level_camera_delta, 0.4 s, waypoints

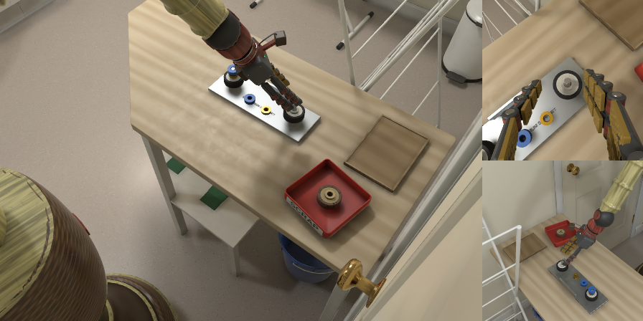R 90 808 751, 55 83 13, 22 0 -98, 63. Camera 926, -3 83 56, 100 3 0

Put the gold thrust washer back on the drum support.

R478504511493500530490
